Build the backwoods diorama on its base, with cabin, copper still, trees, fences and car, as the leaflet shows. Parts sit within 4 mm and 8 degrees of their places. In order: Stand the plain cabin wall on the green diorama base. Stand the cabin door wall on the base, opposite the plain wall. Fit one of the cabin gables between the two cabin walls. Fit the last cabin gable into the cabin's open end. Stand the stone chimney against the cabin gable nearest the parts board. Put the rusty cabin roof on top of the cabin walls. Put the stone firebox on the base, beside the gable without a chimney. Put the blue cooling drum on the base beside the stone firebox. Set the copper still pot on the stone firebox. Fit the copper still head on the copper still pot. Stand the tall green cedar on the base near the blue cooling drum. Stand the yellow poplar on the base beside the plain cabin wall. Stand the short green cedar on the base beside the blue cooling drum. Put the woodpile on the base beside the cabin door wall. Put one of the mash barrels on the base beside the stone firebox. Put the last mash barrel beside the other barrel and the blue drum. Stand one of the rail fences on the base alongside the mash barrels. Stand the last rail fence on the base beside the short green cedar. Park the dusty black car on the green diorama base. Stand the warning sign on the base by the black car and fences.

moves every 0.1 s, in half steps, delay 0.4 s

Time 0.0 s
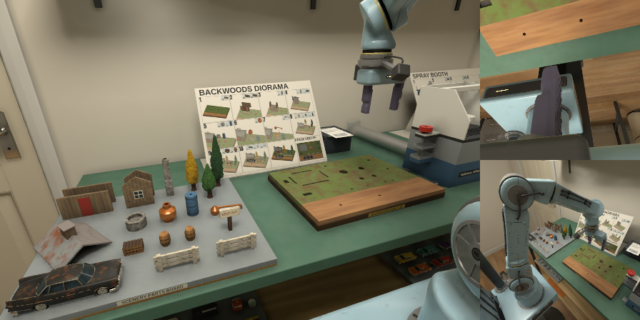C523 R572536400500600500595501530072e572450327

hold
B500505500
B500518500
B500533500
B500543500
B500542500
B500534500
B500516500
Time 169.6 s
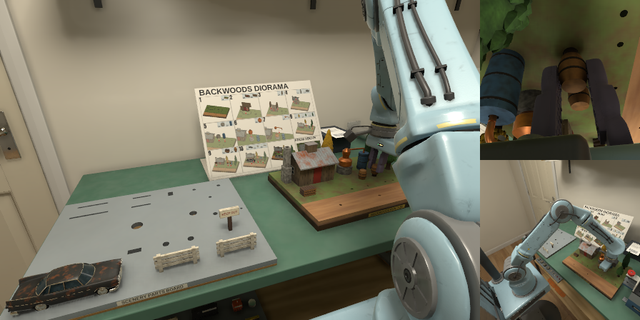C523 R591582419490599496533500406020e561480367

hold
hold
R502502500500500500510
R502502500500500500508
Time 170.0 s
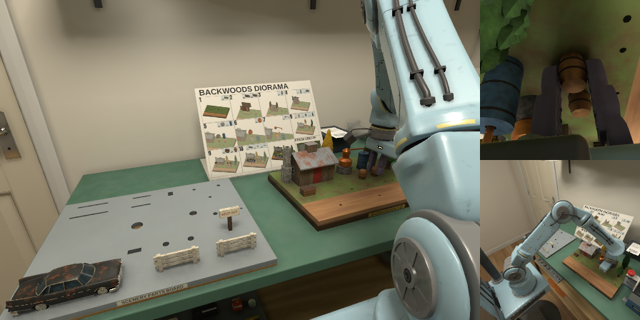C523 R591584419490599496533500406020e561481368

hold
R500500498
hold
R500498502
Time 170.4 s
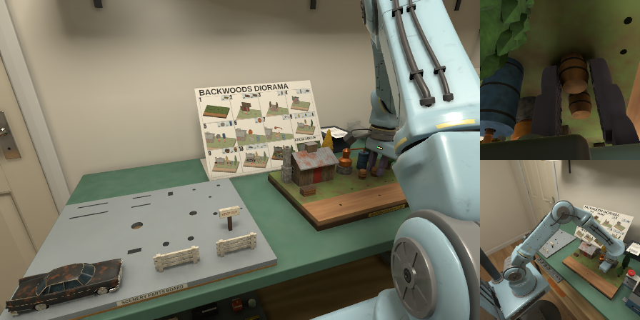C523 R591584419490599496533500406027e561482368

R497492504
R497478504
R498464500500500500490
R485454491
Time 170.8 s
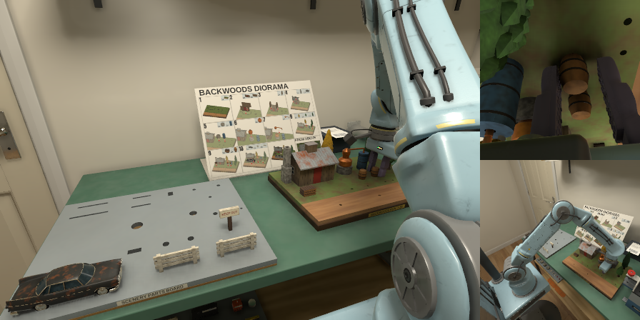C523 R591584419490599496533500406028e562482368

R467450481
R444458464
R428474453
R415486446
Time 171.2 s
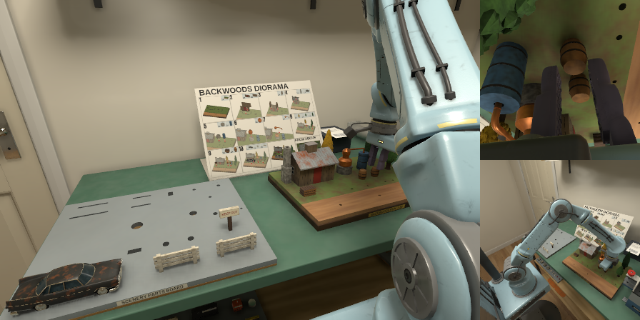C523 R591579419490599496533500406018e561480366

R411494444500502502500
R409496443
R409494443
R411494444
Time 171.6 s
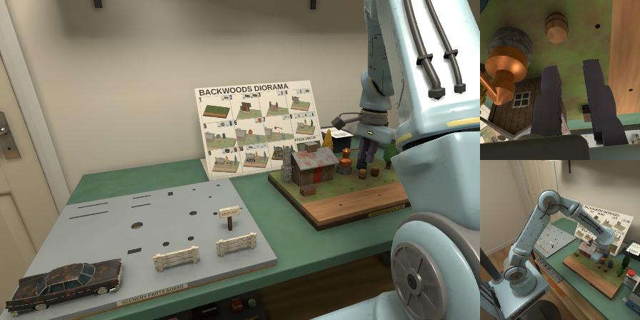C523 R577571411490599496533500406018e554470358

R407496443
R409496443
R411496444498500502500
R410496441
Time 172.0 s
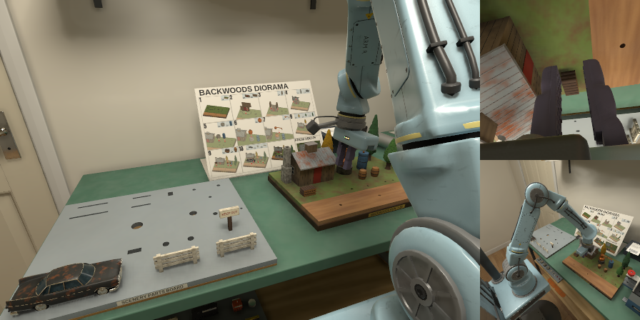C523 R558570398489599496532500405018e544462347

R409496443500502502500
R411494444
R411496444
R411496444
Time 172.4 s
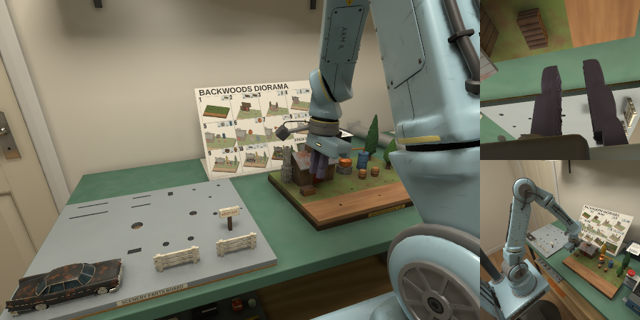C523 R538569385489599496532500405018e537457336

R409496443
R409496443
R411496446500502502500
R411496444
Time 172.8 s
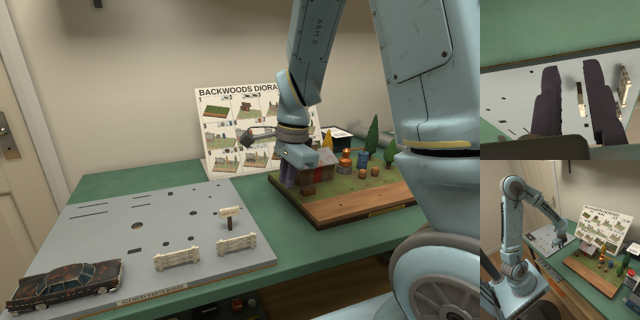C523 R518568373488599496531500405018e531454325

R410500441
R409506443
R409510443498500502500
R411514444
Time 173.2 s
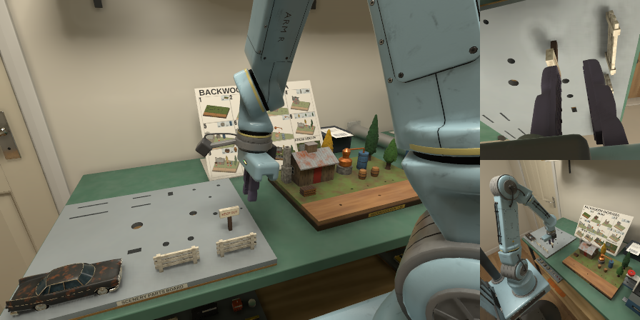C523 R498567360488599496530500405018e526452317

R414518448500500502500
R420524449
R431530456
R455532471
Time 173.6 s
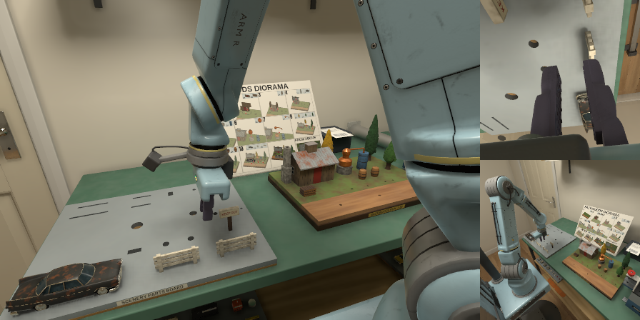C523 R478568347488599495530499405018e518453312

R476528487
R493516496
hold
hold
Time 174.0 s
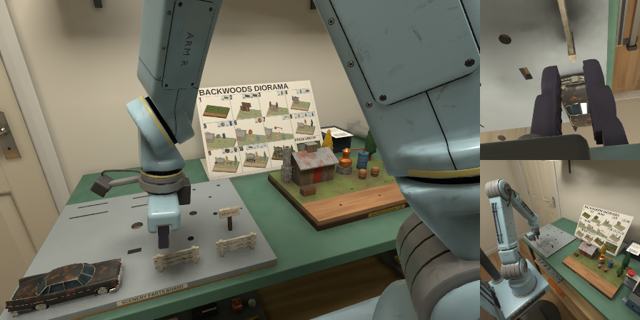C523 R462574337487599495530499405018e507457309

hold
R502508500
R502516498
R502528498
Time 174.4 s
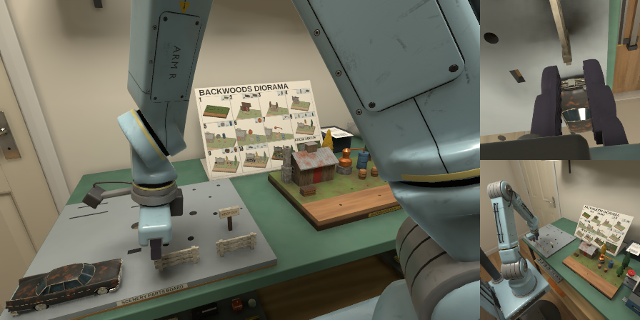C523 R460577336487599495530499405018e503459309

R500536498
R500528498
R500512498
hold
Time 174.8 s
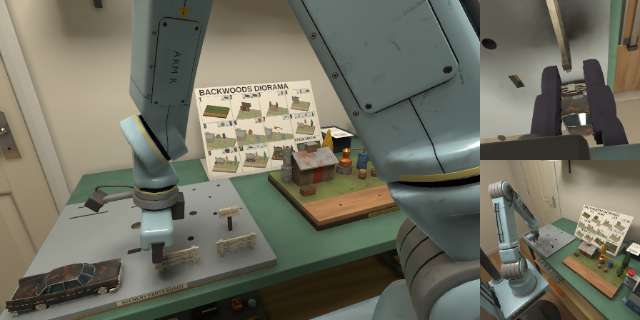C523 R461580336487599495530499405018e502460310

hold
R500500498500500500489
hold
R500500500
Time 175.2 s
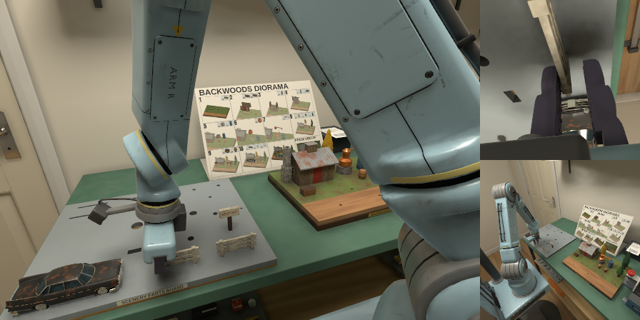C523 R461585335487599495530499405018e499463313

hold
R500500500500500500497
R500500500
hold
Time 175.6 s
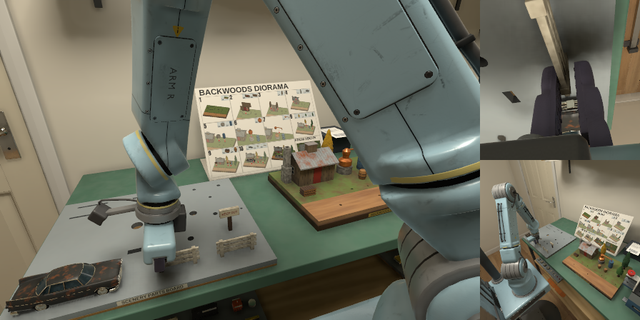C523 R461585335487599495530499405007e499463313

hold
R500484500
R502466502
R513446507
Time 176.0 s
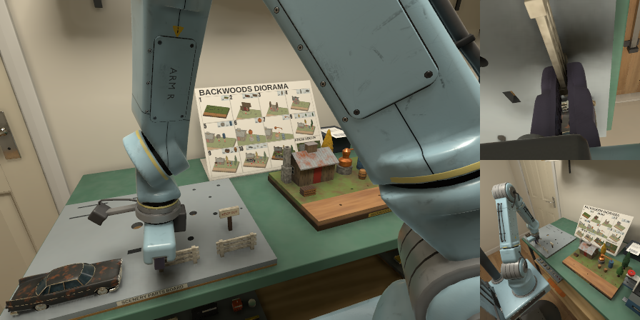C523 R461585335487599495530499405006e499463313

R526432515
R540432522
R553446529
R569470540
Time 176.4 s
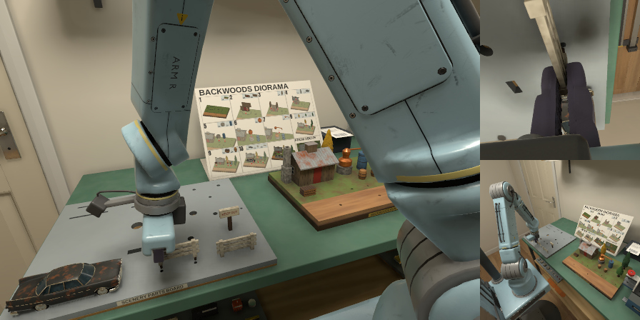C523 R461580336487599495530499405006e501461311

R582488547
R590500551
R592504551
R594506551
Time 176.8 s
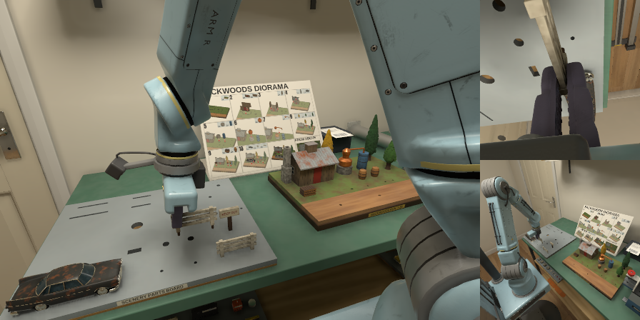C523 R471566341487599495530500405006e515454307

R593506553
R593506553
R593506553500498500500
R592506551
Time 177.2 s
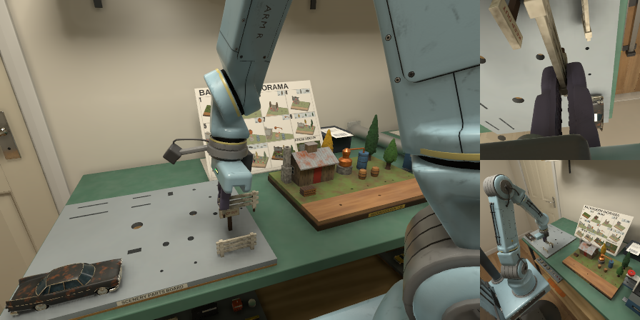C523 R491566352487599495530499405006e524451311

R594506551
R592506551
R592506551500500498500
R592506551
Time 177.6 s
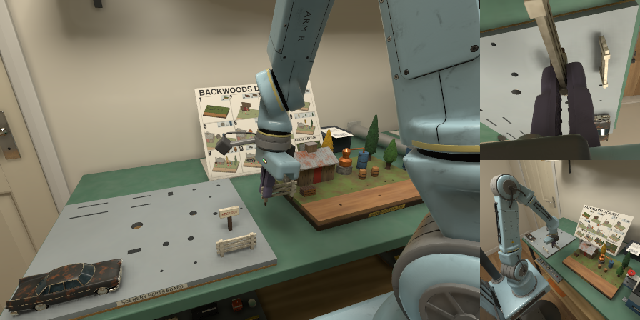C523 R512567364486599495531500405006e530451318

R592506551
R593506553
R593506553
R592506551
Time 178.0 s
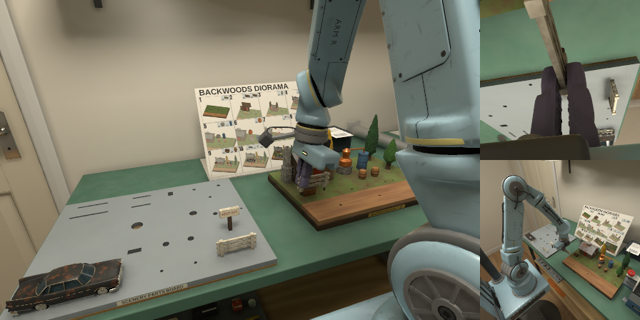C523 R532569375486599495532500405006e535453326

R592506551
R592508551500498500500
R592510551
R583518545
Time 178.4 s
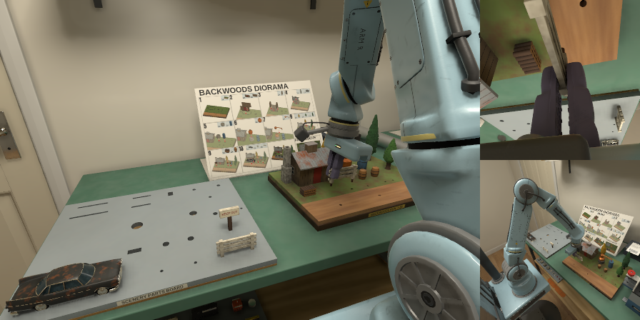C523 R552570387487599495532500405006e541457337

R568524538502500498500
R544528525
R520526512
R507516505
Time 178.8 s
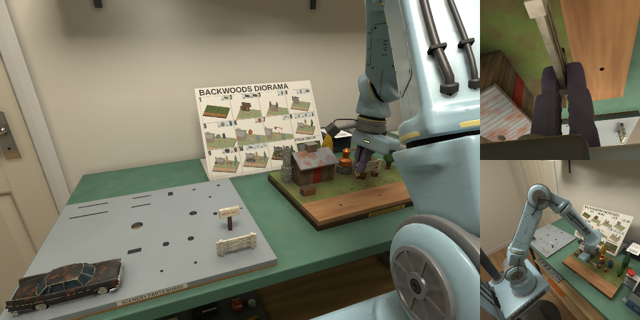C523 R572572398486599495533499405006e549463349

hold
hold
hold
R500506500
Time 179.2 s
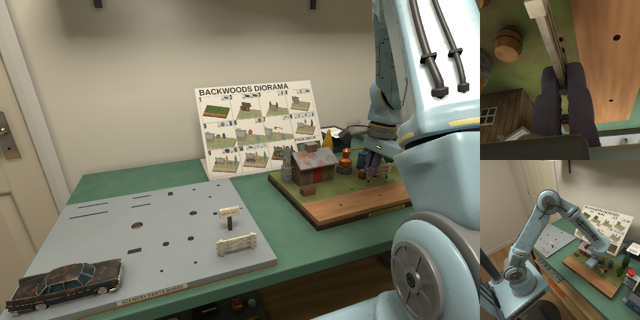C523 R581578403487599495533500405006e555469356

R500512500
R500512500
R500506500
R500504500
R500504500
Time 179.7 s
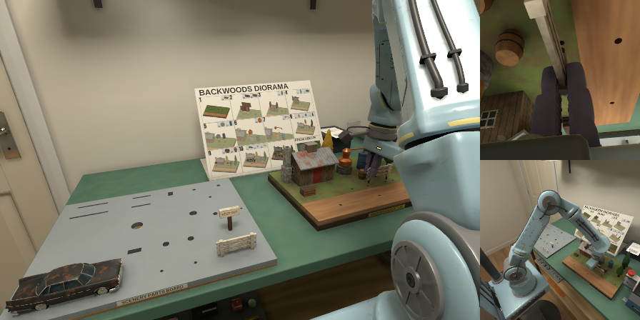C523 R581578403487599496532500405006e555470357

R500506500
R500510500
R500510500
R500508500
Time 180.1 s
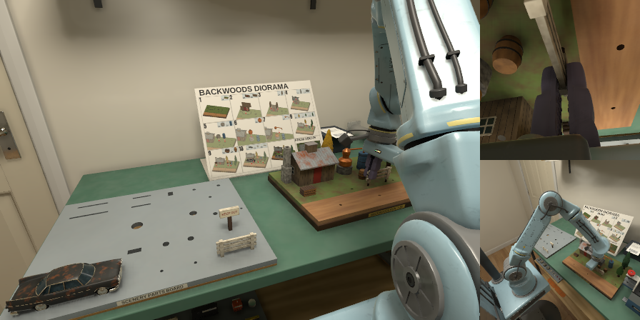C523 R581580403487599496532500405006e556471358

hold
hold
R500502500500500500509
hold
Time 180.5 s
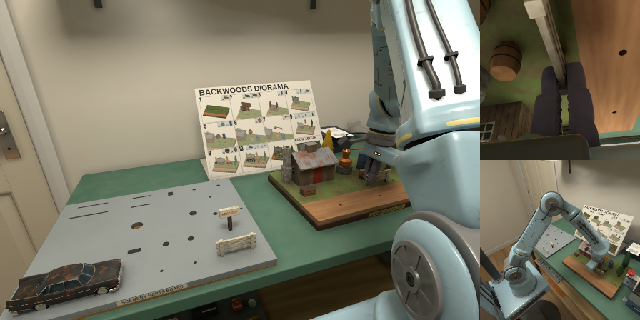C523 R581582403487599496532500405006e556472359

hold
hold
hold
R500496502
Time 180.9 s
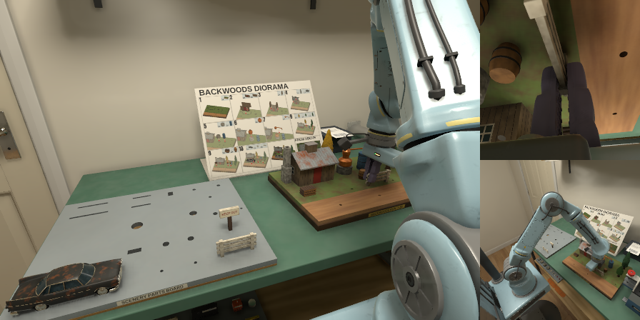C523 R581582403487599496532500405009e556472359

R497492504
R497478504
R498462500500500500503
R487450491
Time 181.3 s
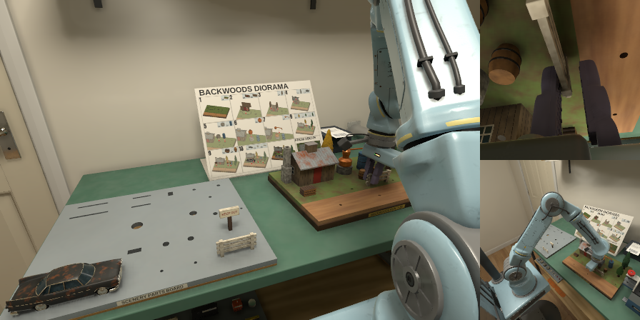C523 R581583403487599496532500405015e556472359

R471450482
R445462467
R425478455
R415492446
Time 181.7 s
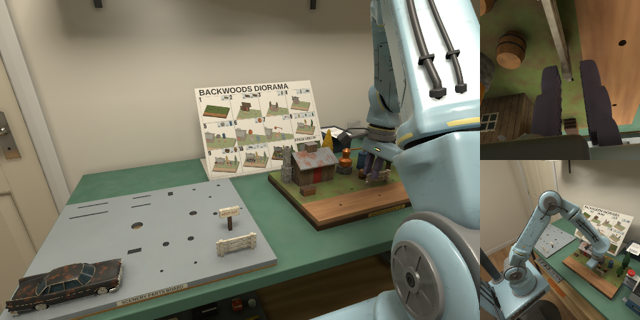C523 R580578403487599496532500405018e555470357

R409500443
R407502443
R405502442
R406502440498502502500
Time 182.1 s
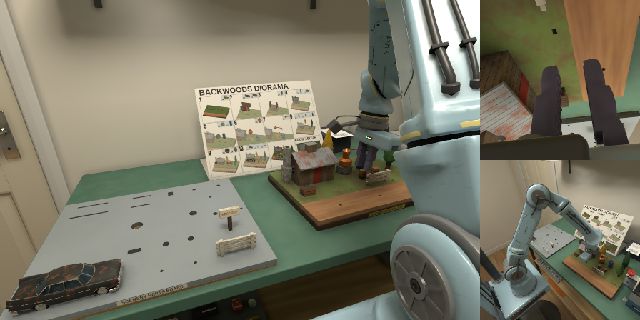C523 R569569396487599496532500405018e549462346

R409502443
R409502443500500500500
R405502442
R405502442
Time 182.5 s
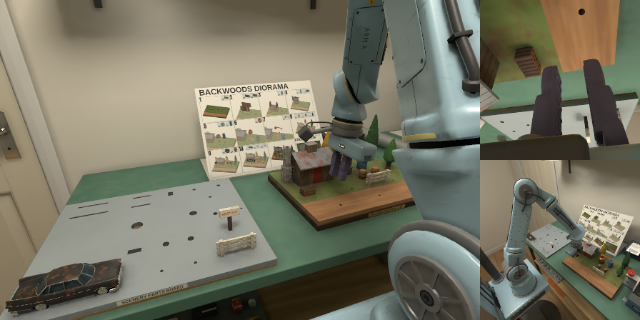C523 R549570384487599496532500405018e541456335

R407504443
R408502441500502502500
R407502443
R409504443
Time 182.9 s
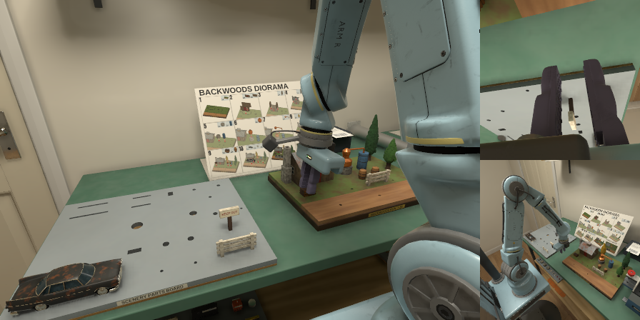C523 R529570371487599496531500405018e535453326

R409506443
R418512449
R427520455
R451526470
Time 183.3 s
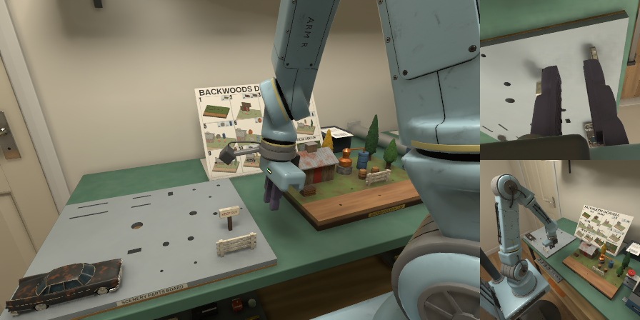C523 R508571358487599496530500405018e529452318

R474526485
R491518494
R498506500
hold
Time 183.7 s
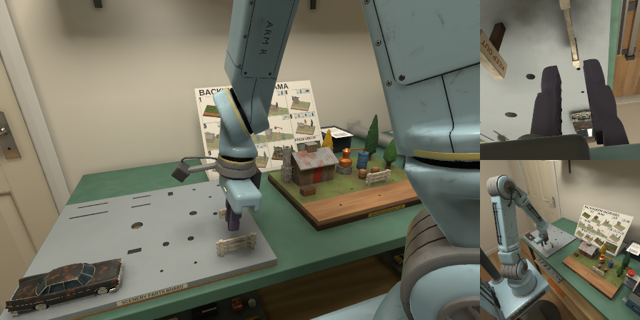C523 R490574346487599496530500405018e521453314

hold
R500508500500502500500
R500516500
R500528498
